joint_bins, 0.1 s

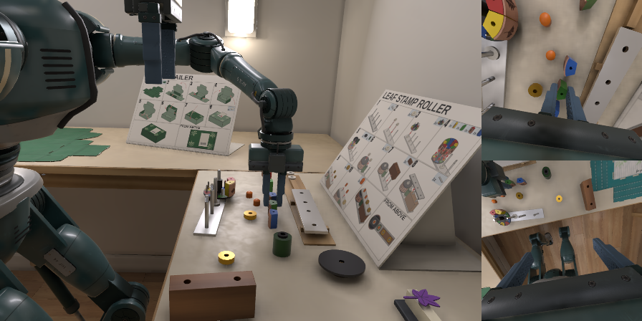R joints 125 46 -91 122 -57 97 -102, 317 -153 305, 0 0 -100, 0 -100 0, 110. L joints 93 9 -112 72 -81 70 -32, 518 21 36, 1 -1 -100, 100 -4 1, 17. Torso joints 338. Base. Camera 410 -676 328, 5 96 -28, 100 -4 3

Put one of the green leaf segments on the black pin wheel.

128 128 128 128 128 128 128 255 130 129 129 129 129 130 128 34 128 128 128 128
